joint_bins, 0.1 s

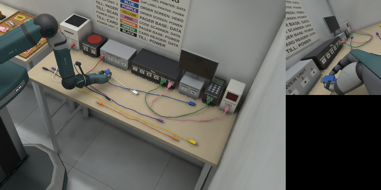R joints -58 63 114 -71 75, 351 526 902, -10 92 -37, 99 12 3, 6, tips 15 32 124, 16 61 125, 7 45 66. Torso joints 711. Base. Camera 1015 -468 2039, -27 62 -74, 88 46 6

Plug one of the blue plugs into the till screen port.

129 128 129 127 128 0 128 129 128 128 127 128 128 128 128 128 128 128 128
